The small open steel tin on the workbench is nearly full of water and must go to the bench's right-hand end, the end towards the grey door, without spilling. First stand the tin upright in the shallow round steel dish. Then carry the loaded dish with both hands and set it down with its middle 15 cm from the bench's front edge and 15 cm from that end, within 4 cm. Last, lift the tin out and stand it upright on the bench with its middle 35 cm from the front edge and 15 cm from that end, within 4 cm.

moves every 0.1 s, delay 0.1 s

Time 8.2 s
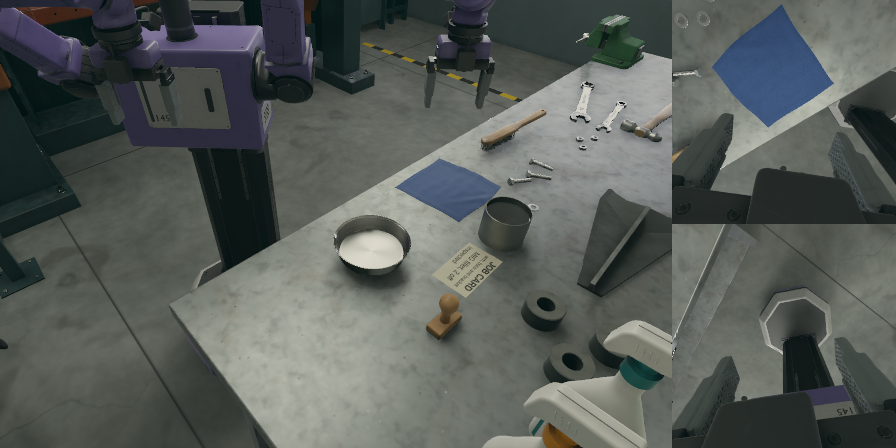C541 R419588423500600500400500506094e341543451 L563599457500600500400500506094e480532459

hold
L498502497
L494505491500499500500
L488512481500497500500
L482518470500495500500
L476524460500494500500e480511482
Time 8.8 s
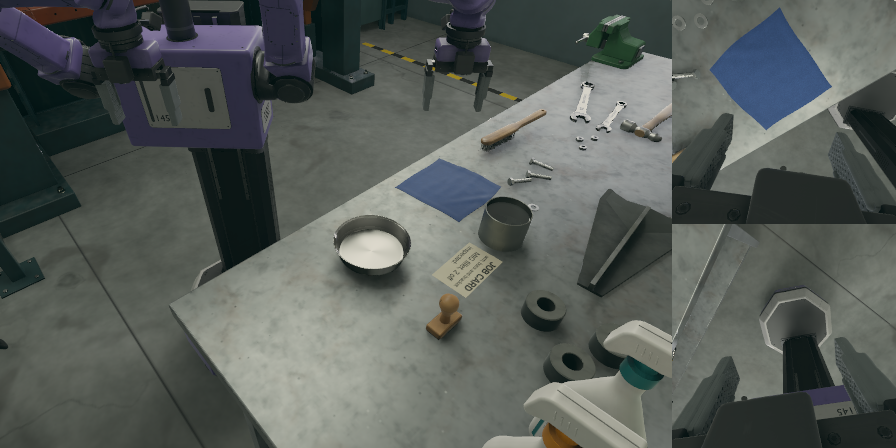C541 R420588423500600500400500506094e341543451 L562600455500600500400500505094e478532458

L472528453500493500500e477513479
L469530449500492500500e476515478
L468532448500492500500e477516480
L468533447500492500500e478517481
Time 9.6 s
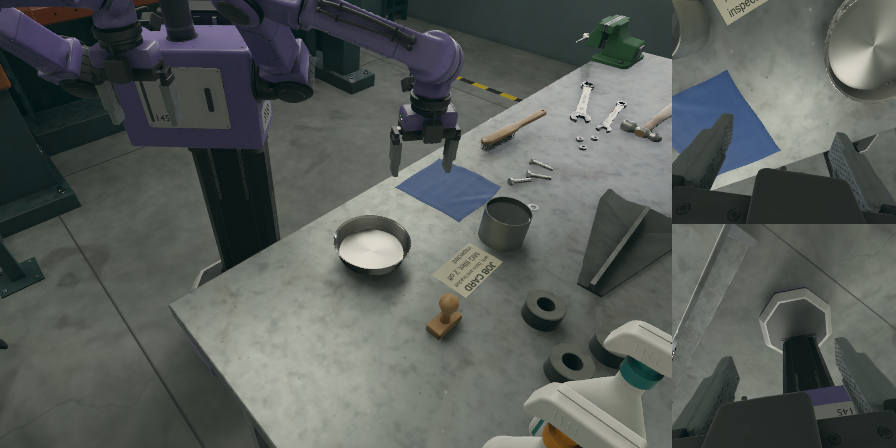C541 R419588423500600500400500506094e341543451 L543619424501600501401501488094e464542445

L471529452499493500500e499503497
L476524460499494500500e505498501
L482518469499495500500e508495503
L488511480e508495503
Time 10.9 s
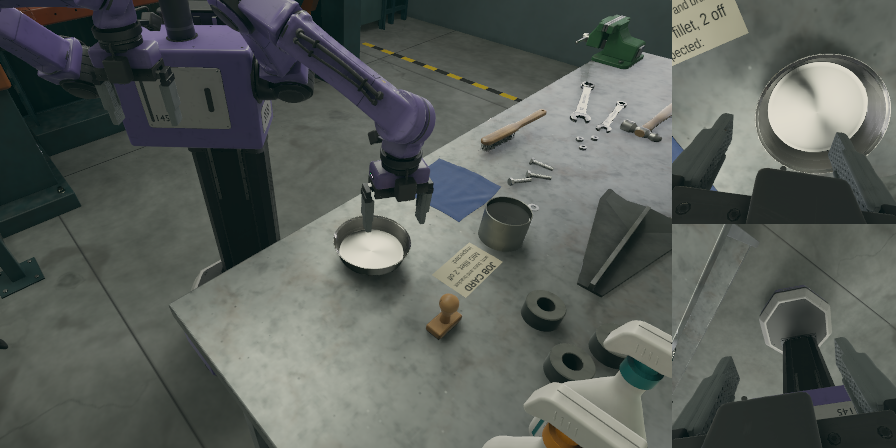C541 R419588423500600500400500506094e341543451 L530632403500600500402500479094e465543444

L501516494500509500500
L500523496500507500500
L498527498
L494525498
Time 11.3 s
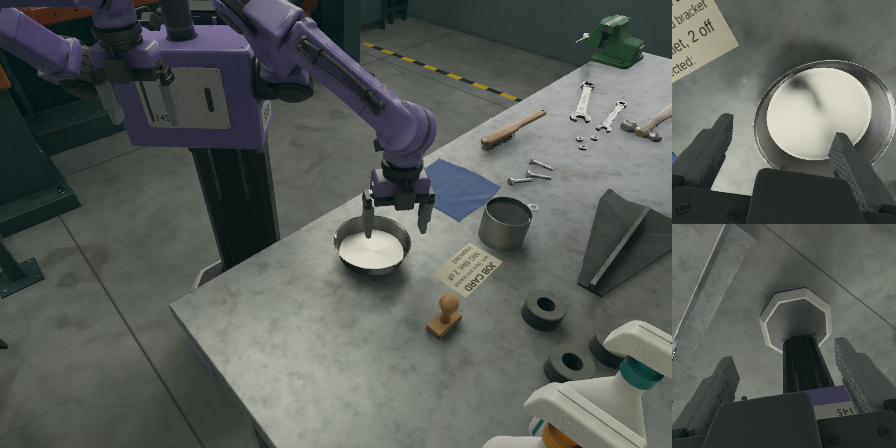C541 R419588423500600500400500506094e341543451 L530637401500600500401500489094e467545442

L488519498e493507495
L481512498
L475505497e485498505
L471502498e488493510
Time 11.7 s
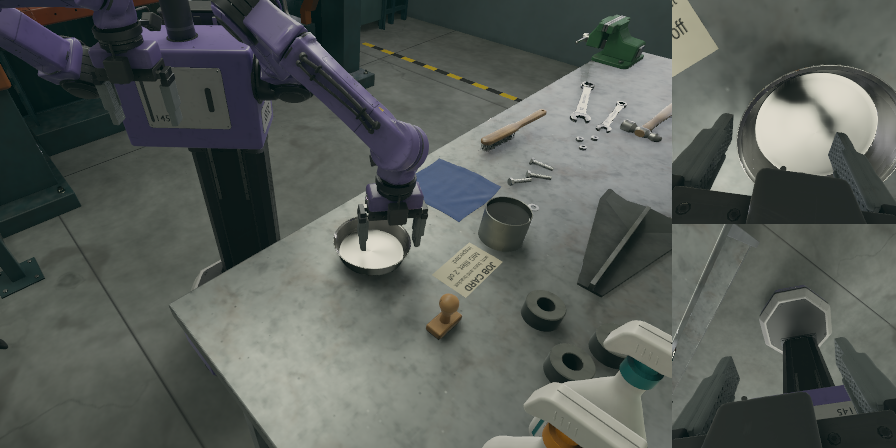C541 R420588423500600500400500506094e341543451 L527644400500600500400500491094e466547440

L474500498e492491511
L480500498e496492510
L488500499
L494500499
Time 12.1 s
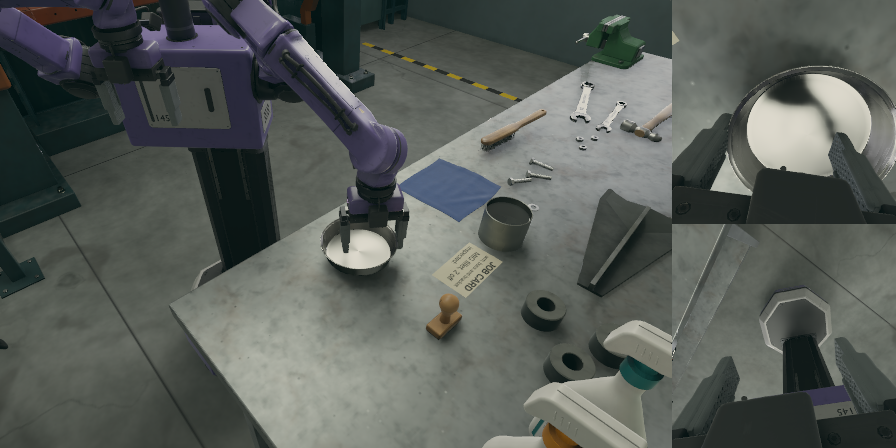C541 R419588423500600500400500506094e341543451 L519644400500600500400500491094e462544443

hold
hold
L501492500e506494505
L505484501e510489510
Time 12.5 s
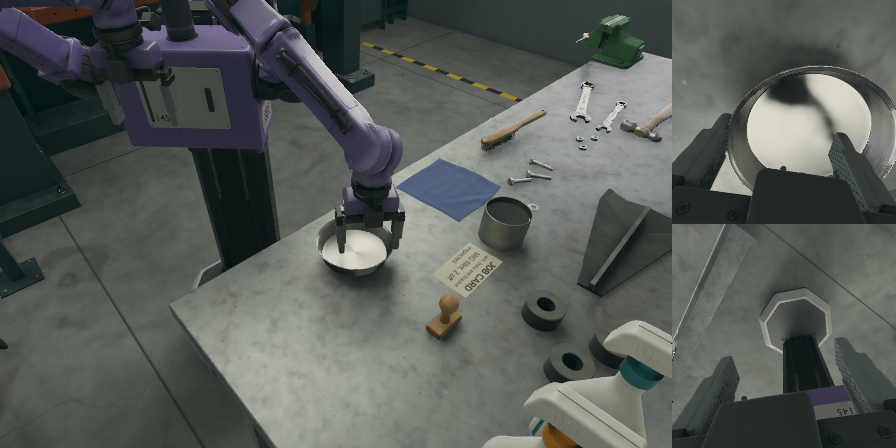C541 R420588423500600500400500506094e341543451 L518644400500600500400500491094e462544444

L512470502500499500500
L519461504
L528460507500496500500
L536466511499493500500
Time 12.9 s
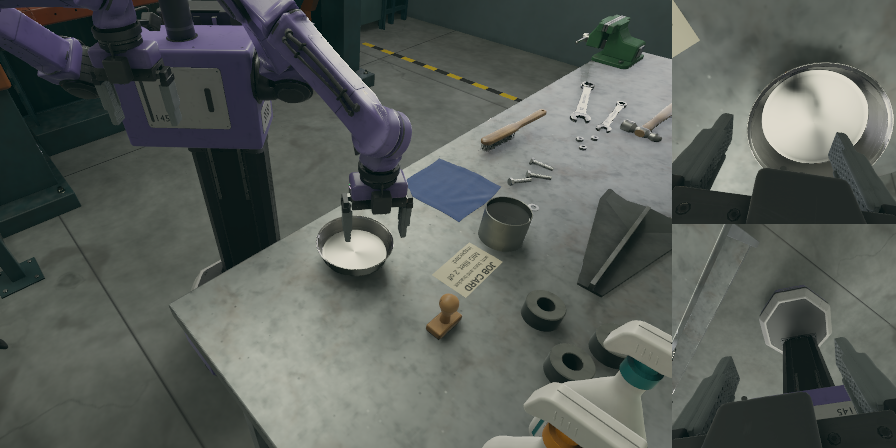C541 R419588423500600500400500506094e341543451 L523633401500600500401500489094e466539449

L546478516499489500500
L554489521499487499500
L561496524498484499500e533501495
L563499526498483499500e536504494
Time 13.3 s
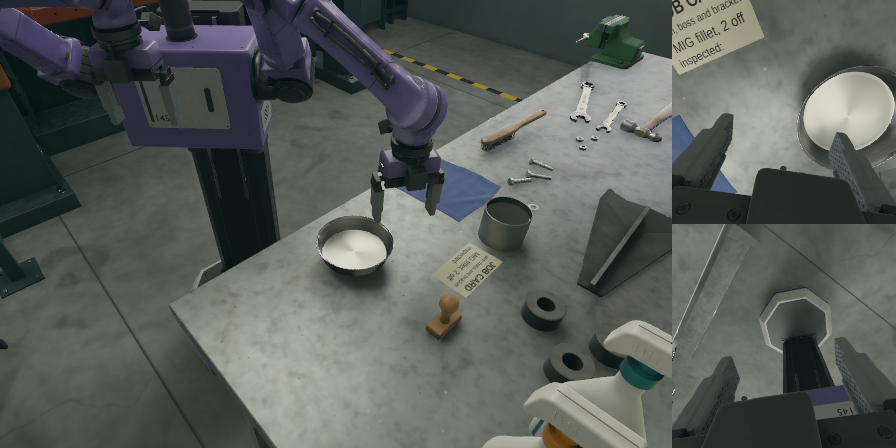C541 R419588423500600500400500506094e341543451 L539628406500600498403500476094e475537449

L564499527498483499500e538506495
L564499527498483498500
L564499527498482498500
L563499526498483498500
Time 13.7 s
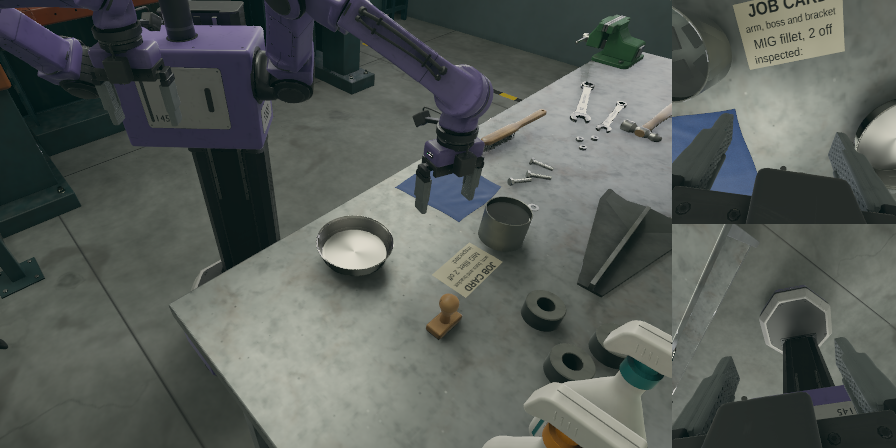C541 R419588423500600500400500506094e341544451 L557627413501600496408500460094e485539448

L557500524498484499500
L550500521499487499500
L538500516499489499500e525510500
L527500511499493498500
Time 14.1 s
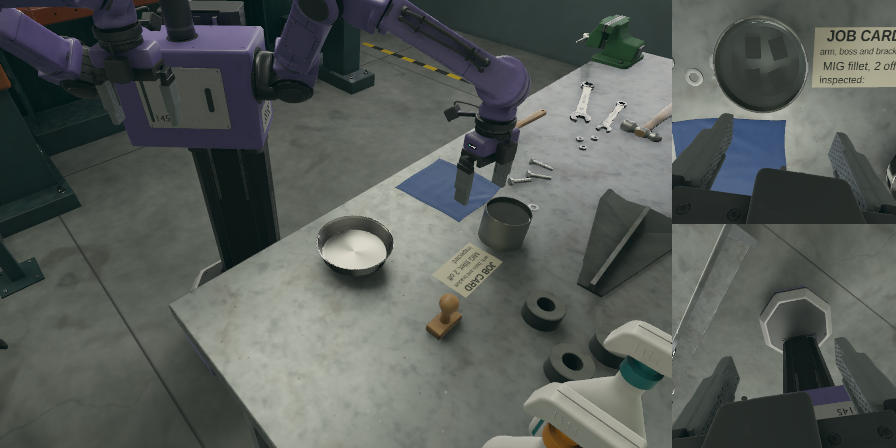C541 R420588423500600500400500506094e341544451 L575627421503600495417499445094e499542449

L515500506
L507499503500498499500
hold
hold
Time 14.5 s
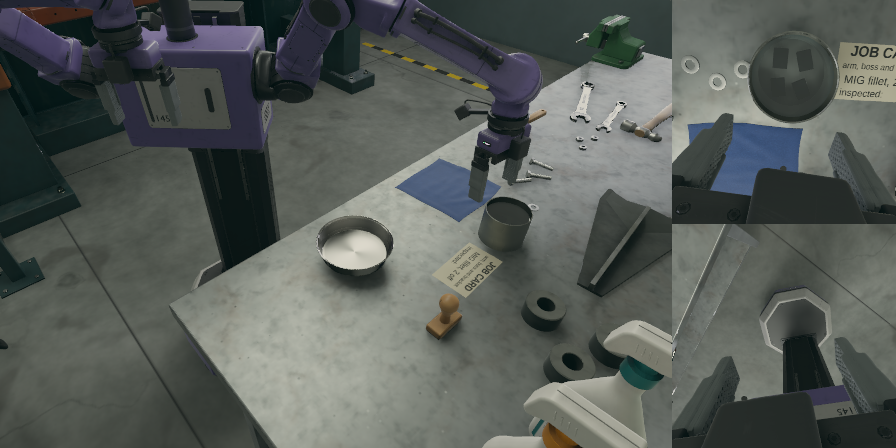C541 R419588423500600500400500506094e341544451 L581627423504600495419500441094e503544449

hold
L501504498
L502509497
L504517494
L507523491
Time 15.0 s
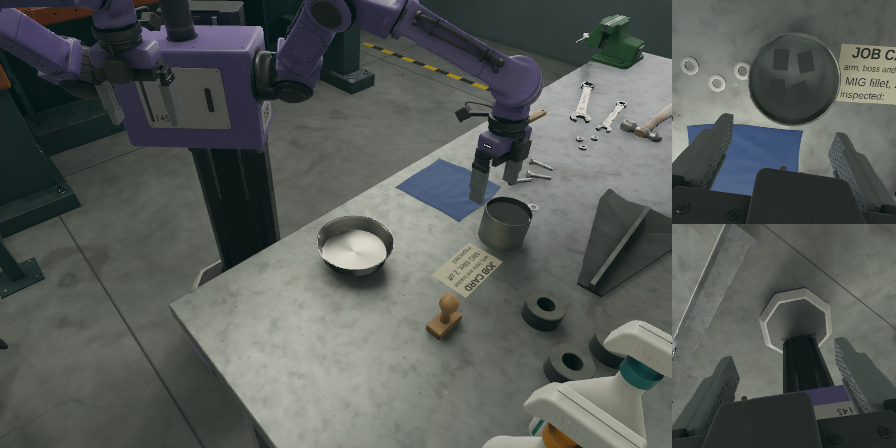C541 R419588423500600500400500506094e341543451 L581629422504600495420500441094e504545448

L510525487
L512523484
L512517483
L511511485
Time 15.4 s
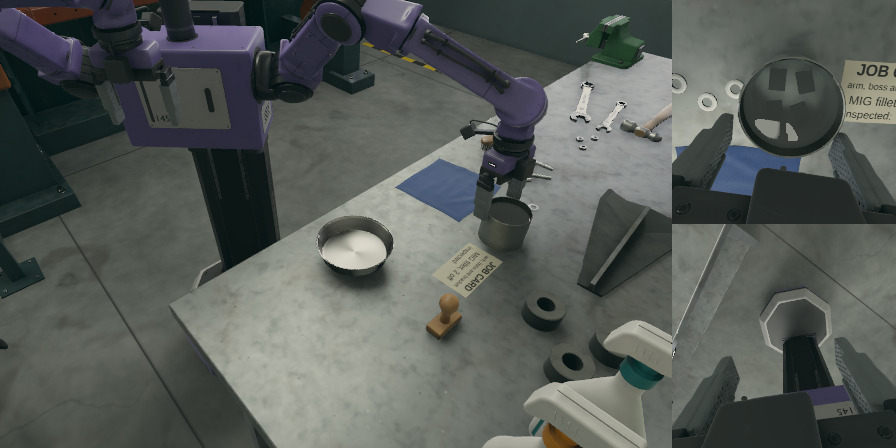C541 R419588423500600500400500506094e341544451 L584636418504600495420500441094e508549446

L510506487
L508503489
hold
L503501496
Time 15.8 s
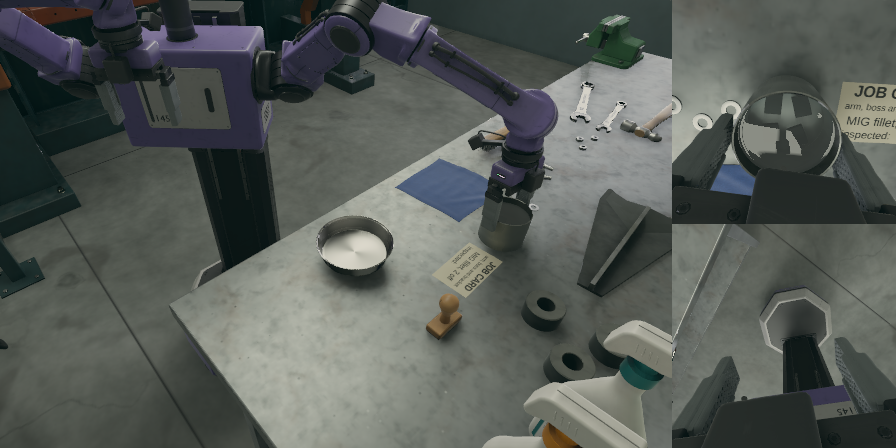C541 R419588423500600500400500506094e341544451 L588639413504600495420500441094e512554444

hold
hold
hold
L500499500499500500460
L500499500499500500460
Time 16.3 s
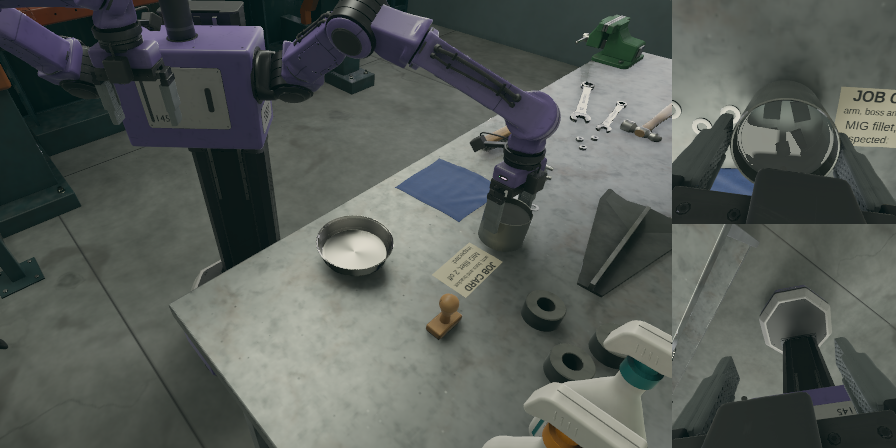C541 R419588423500600500400500506094e341544451 L588639413504600495420500441094e512554444

L500499501500500500460
L500499500500500500490
L500499500500500500490
L500499500500500500490
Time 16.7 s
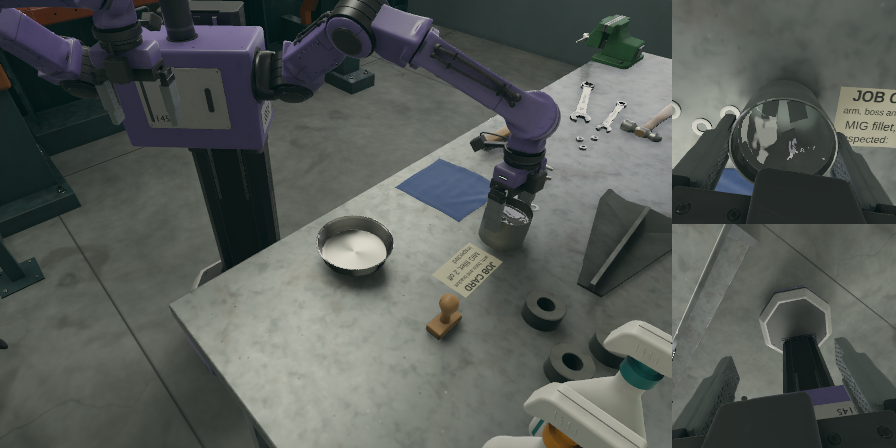C541 R419588423500600500400500506094e341544451 L588639413504600495420500441089e513554444

hold
hold
hold
hold
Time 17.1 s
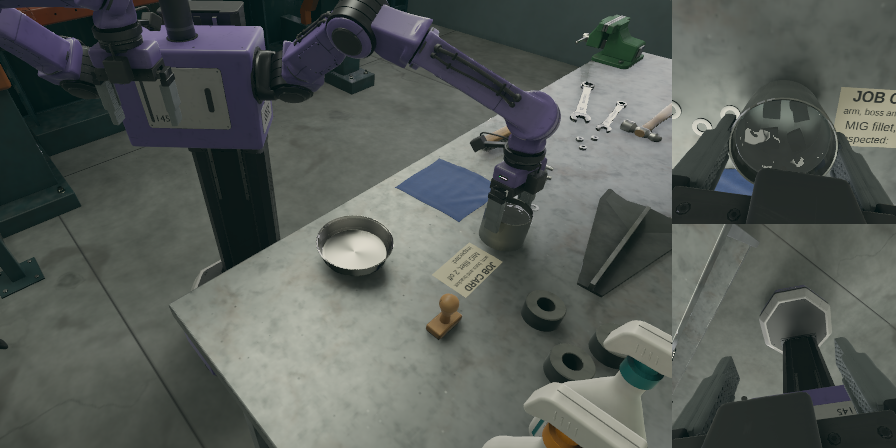C541 R419588423500600500400500506094e341543451 L588639413504600495420500441089e513554444

hold
hold
hold
L499498501
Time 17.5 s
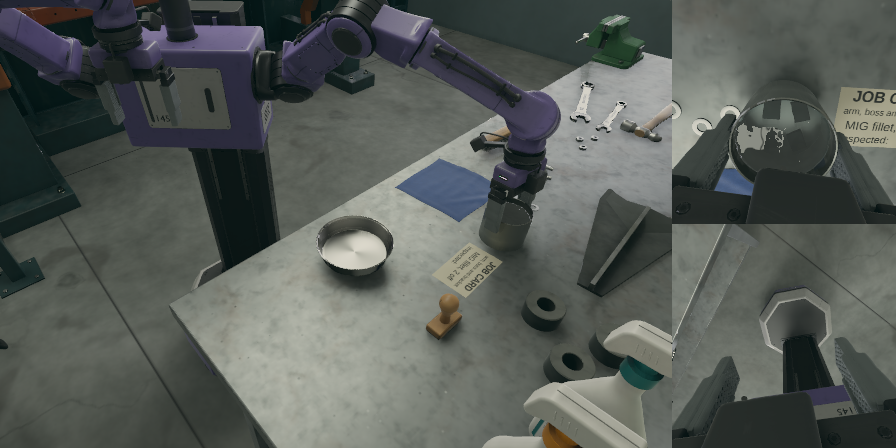C541 R420588423500600500400500506094e341543451 L588639413504600495420500441089e513554444

hold
hold
hold
hold
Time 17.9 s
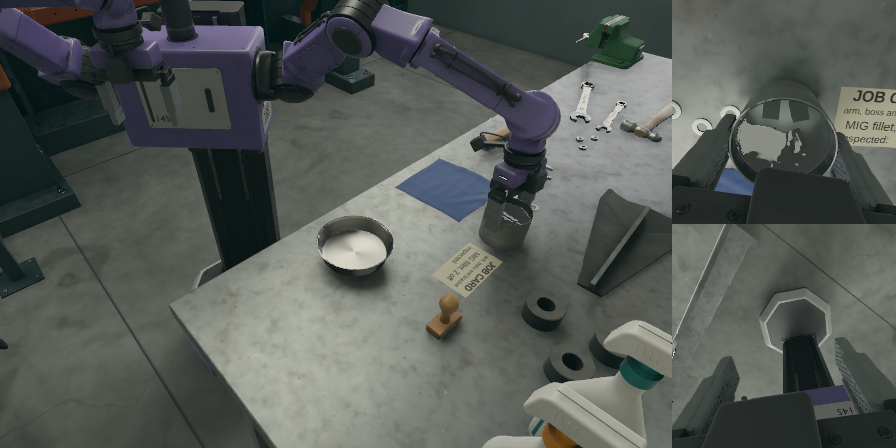C541 R420588423500600500400500506094e341544451 L588639413504600495420500441089e512554444

hold
hold
hold
L499493500
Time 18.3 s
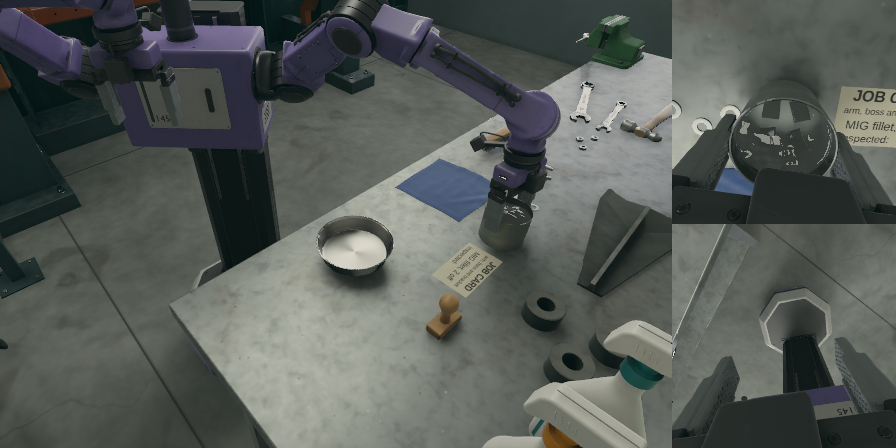C541 R420588423500600500400500506094e341543451 L588639413504600495420500441089e512554444

L498487500
L495477499
L492469499e487488502
L485463497
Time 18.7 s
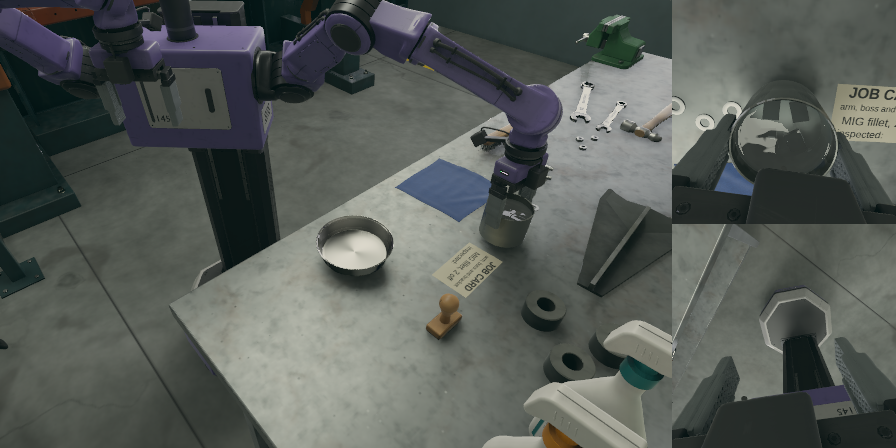C541 R420588423500600500400500506094e341544451 L587635413504600495420500441089e512553445

L477463496
L467469494
L458477492
L448487491
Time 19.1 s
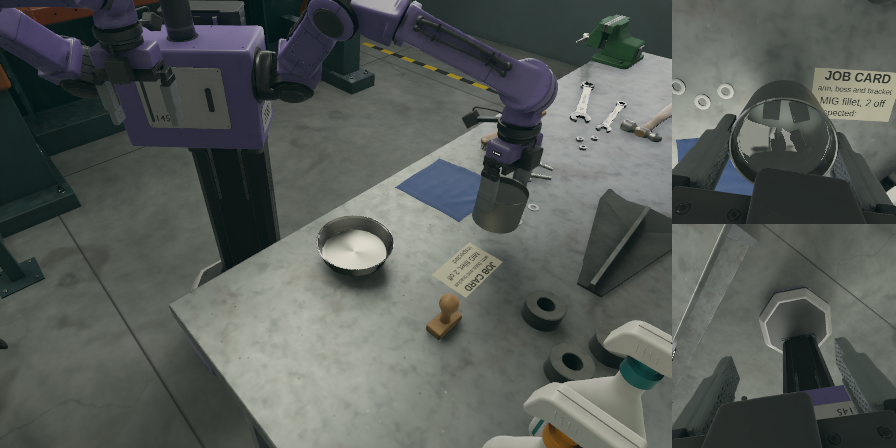C541 R420588423500600500400500506094e341543451 L580624411504600494420500440089e505547446

L440494489500500500500
L435498488e446486500
L432499488e444489501
L431500488e445492503
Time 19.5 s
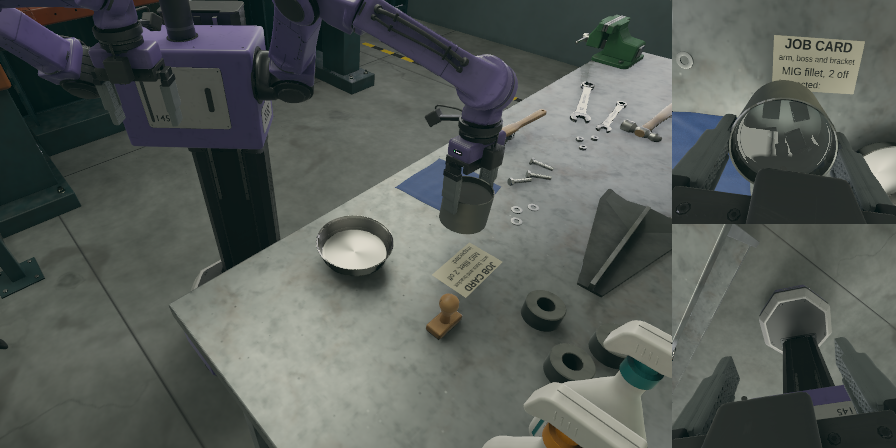C541 R420588423500600500400500506094e341543451 L559623408504600494420500440089e485540446

L431500488e446494507
L432500488e448496509
L432500488e449499511
L434501489e457497516
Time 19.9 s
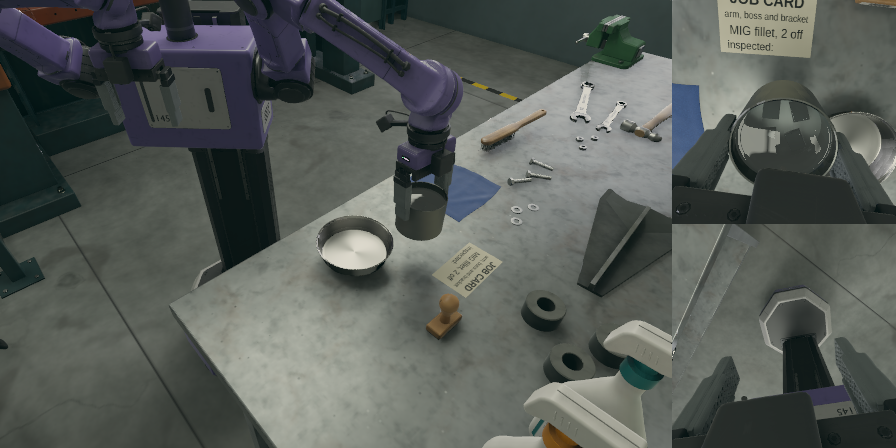C541 R420588423500600500400500506094e341543451 L539623404504600494420500440089e472539448

L438501489e469492523
L446500491e480489525
L455500492e488489523
L466499494e493492517
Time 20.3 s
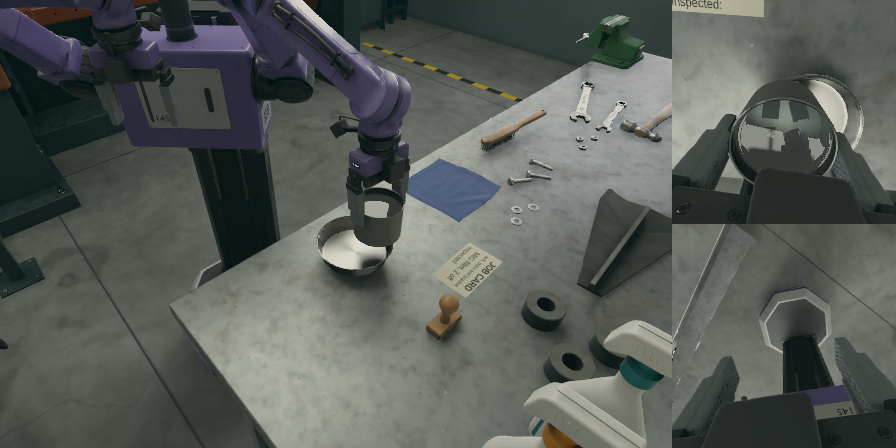C541 R419588423500600500400500506094e341543451 L518624401505600495420500440089e459536456

L475499496e497494512
L485498497e499496508
hold
hold
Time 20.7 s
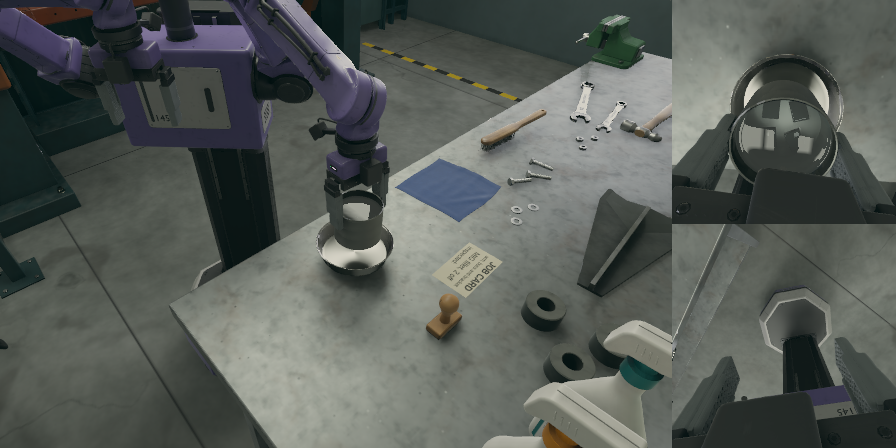C541 R419588423500600500400500506094e341543451 L512624400504600495420500440089e458535459

hold
hold
L500502501
L500507501e506499500
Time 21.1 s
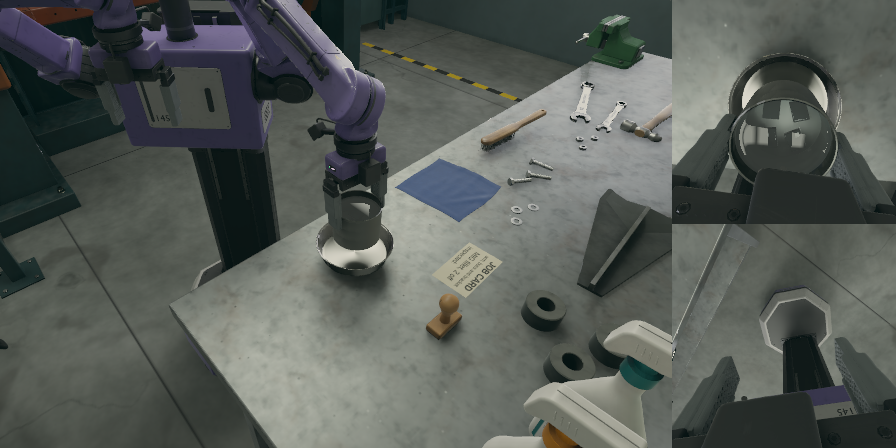C541 R420588423500600500400500506094e341543451 L512624400504600495420500440089e458534459

L500515501e511498499
L499520501e512499496
L499521501
L499518501
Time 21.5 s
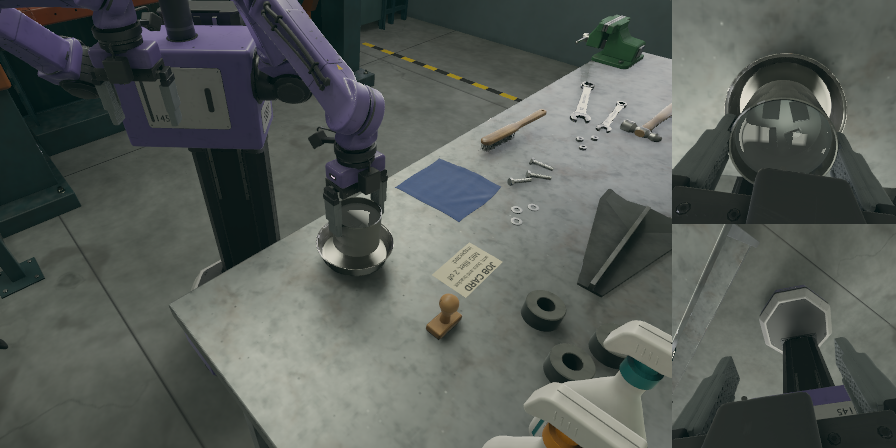C541 R420588423500600500400500506094e341543451 L512629400504600495420500441089e460534459

L499514501
L499510501
L500506501
L500503501500500500510
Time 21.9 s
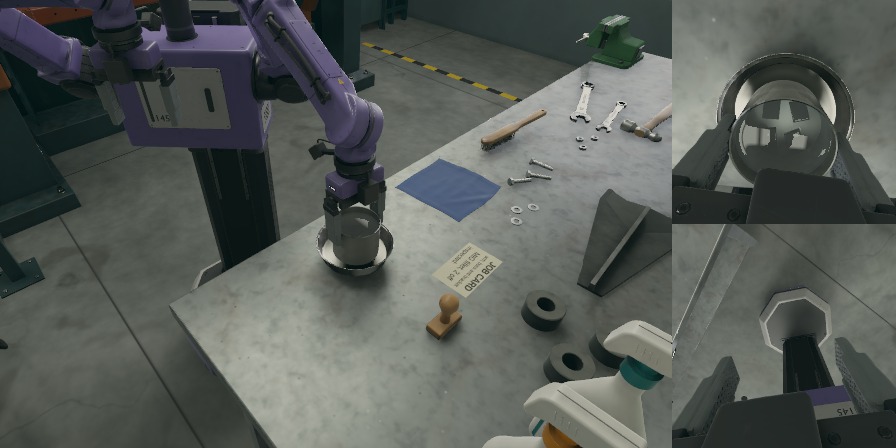C541 R419588423500600500400500506094e341543451 L512634400504600495420500441089e462535456

hold
hold
hold
hold
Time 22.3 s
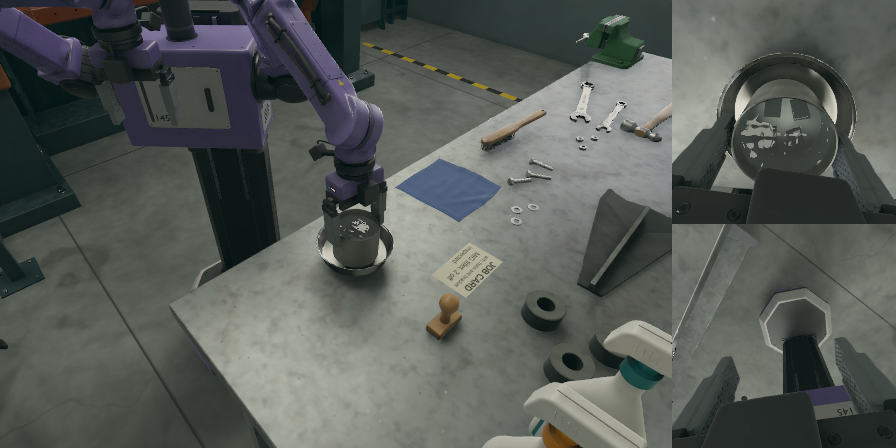C541 R419588423500600500400500506094e341543451 L512634400504600494420500441094e462535456

hold
hold
L500500500
L500501500
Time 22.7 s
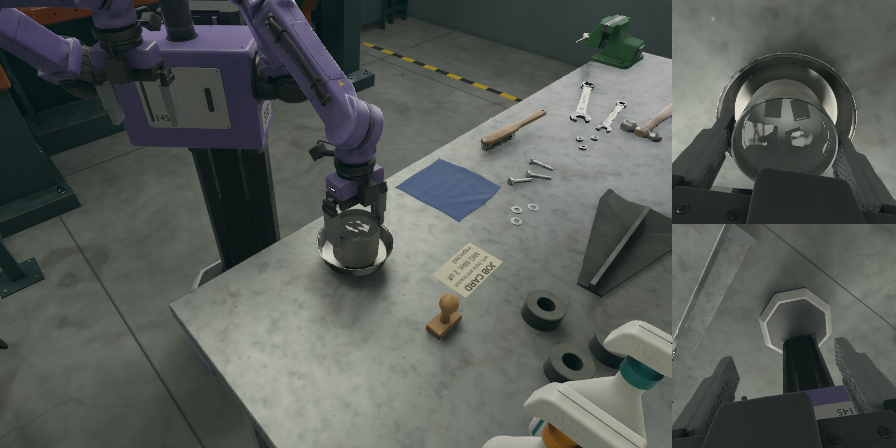C541 R419588423500600500400500506094e341543451 L512635400504600494420500440094e462535456

hold
hold
hold
hold
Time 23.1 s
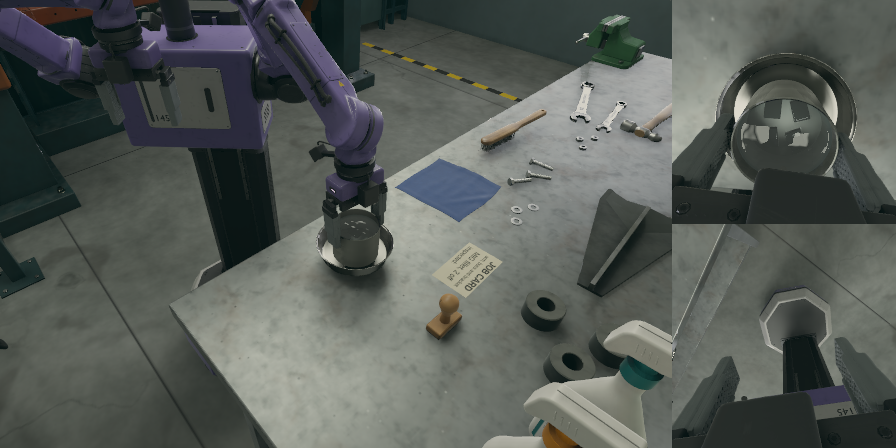C541 R419588423500600500400500506094e341543451 L512635400504600495420500440094e462535456

R505502498499499499500 L499496502
R511506494497498497500 L497491503
R522512489494496495500 L496483506
R531517484491494493460 L494477508
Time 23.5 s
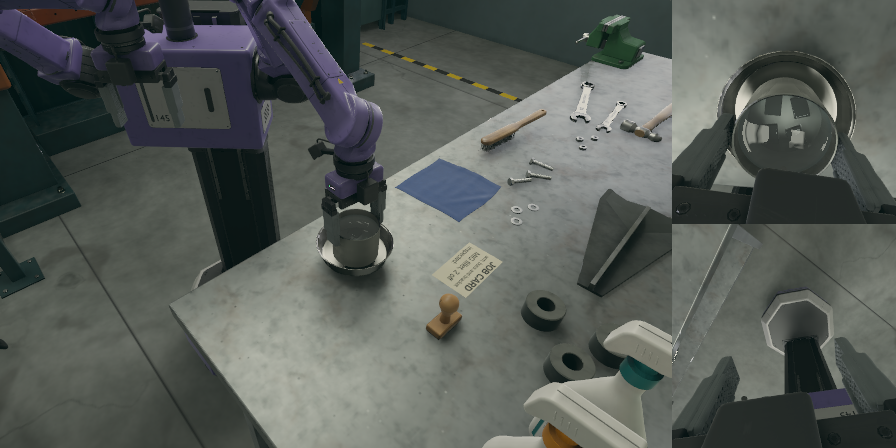C541 R421589422502600498400502505094e342544451 L511633400504600494420500440094e462535457

R542522479487492491460 L494473510
R551526474485491489460 L495473511500500501500
R558529471483490487460 L501478510499500503500
R561530470483489486461 L506486509498500505460
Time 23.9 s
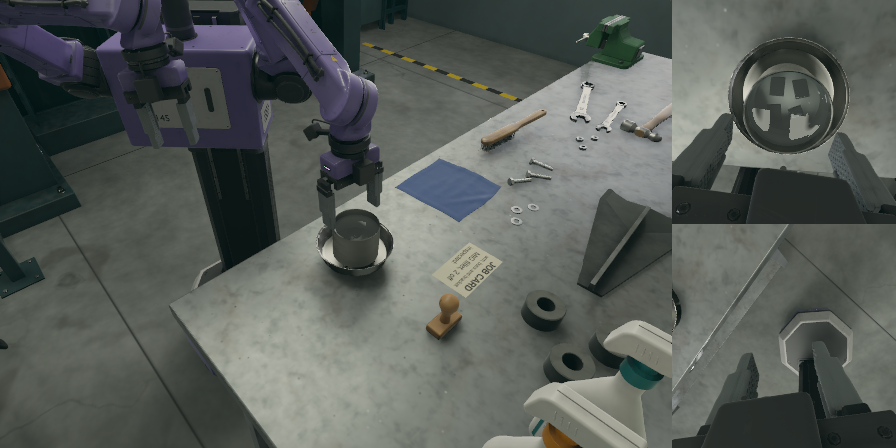C541 R435596415511598485401511495039e347547446 L510625404504600494420500441094e459532463

R563531469482489486500 L513495509497500507460
R563530470482489485500 L519501510496500509460
R563530470482489485500 L525504511495500511460e537493504
R562530471482488485500 L529506513494501512471e539495500
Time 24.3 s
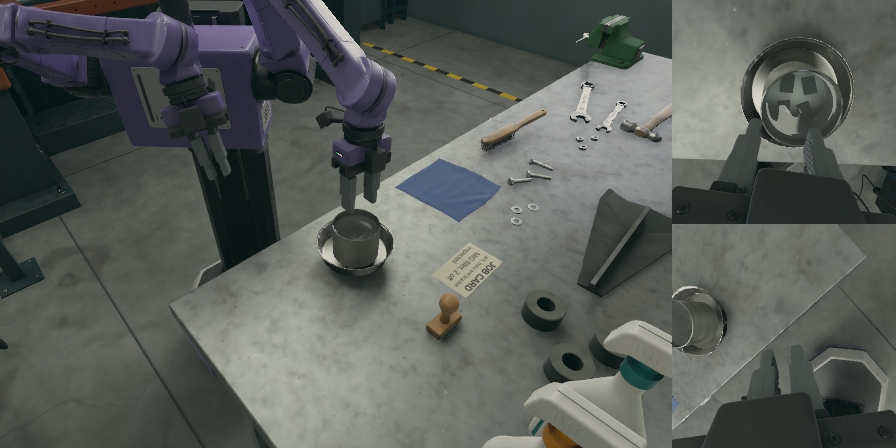C541 R454606404528591469405523481015e356554440 L514623407496599491420491441027e464530467

R562529470481488486500 L530506513494501512500e537499496
R562529471481488486500 L529506513494501512500e533501494
R561529471481489486500 L525506511495500511500e528504491
R559528473482489486500 L521505510496500509500e522505490
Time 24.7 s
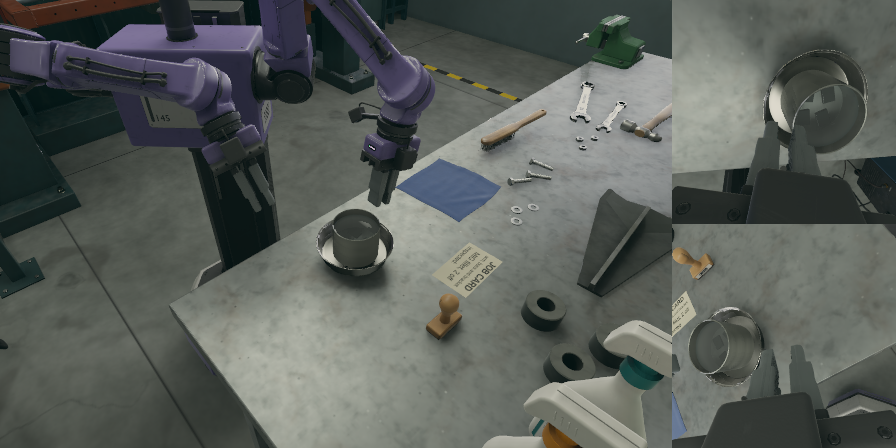C541 R477617393547576456413531461015e369566434 L524625411480597484422474443013e479529465

R553525476484490487500 L516503507497500506500e515505491
R546520479486491488500 L512502505498500504500e510504492
R535515484489493491500 Le505502495
R525511488492495493500
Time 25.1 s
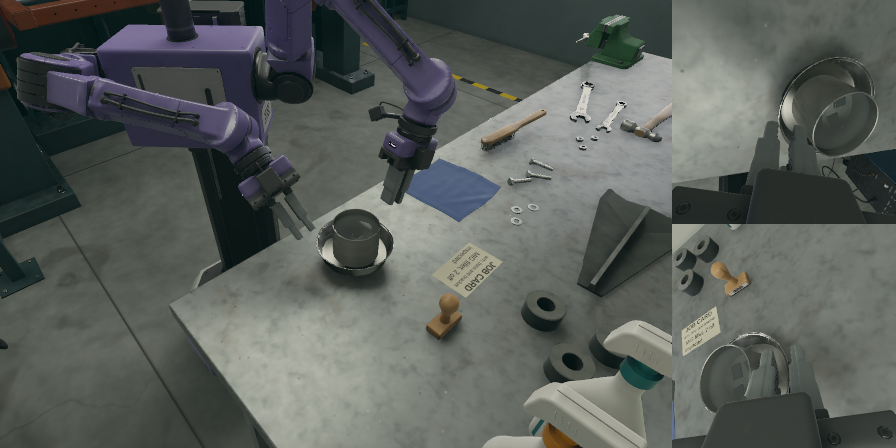C541 R491624386559564451421534449015e377574433 L529626413475595481424468443013e483530463

R514506493
hold
hold
R500500500
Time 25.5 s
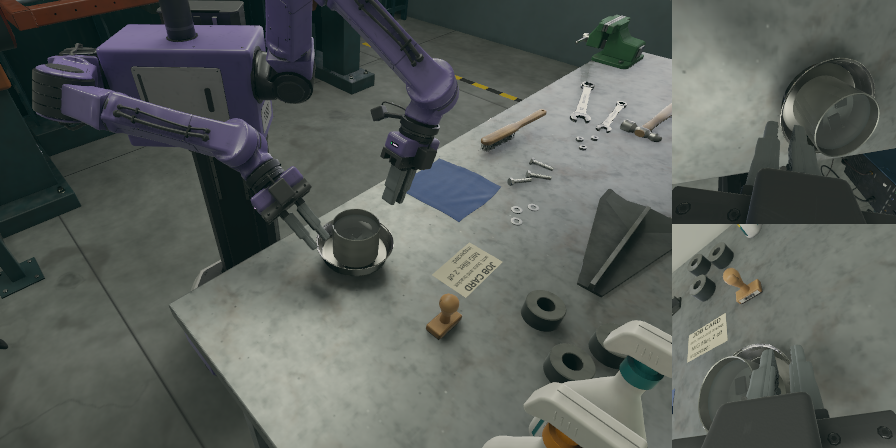C541 R496626384564558449424534444015e381580433 L529626413474595481424468443013e483530462

hold
hold
R501504501 L499504499e499502495
R502509502 L497510498e497505490
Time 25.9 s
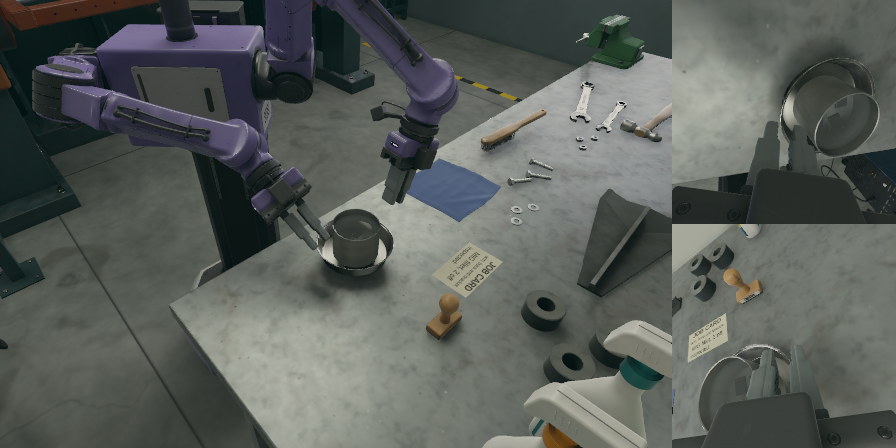C541 R496626384564558449424534444015e381580433 L529626413474595481424468443013e483530462

R504518503 L494520497e496508482
R505525503 L492528495e498510480
R506529504 L491533494e502511480
R506529505 L491535494e506511483
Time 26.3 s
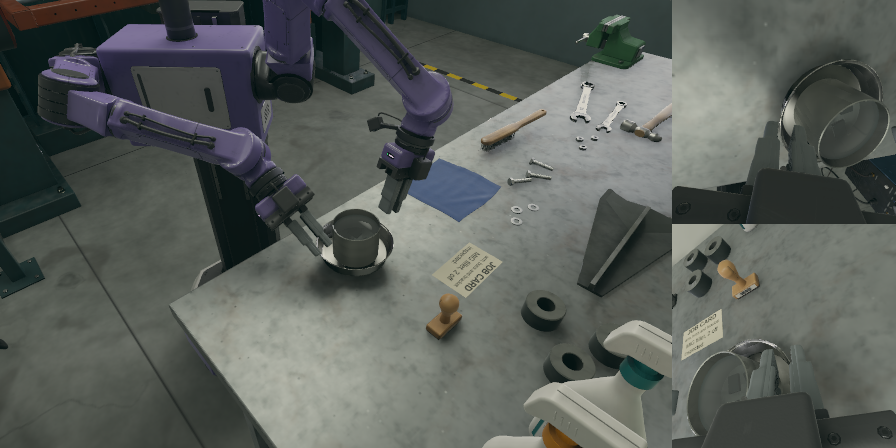C541 R497632385564558449424534444015e382582433 L527633412474595481424468444013e482532458

R506525505 L493530494e507510486
R505520505 L494525496499500500500e507508489
R504516504 L495519497
R502513503 L496515498
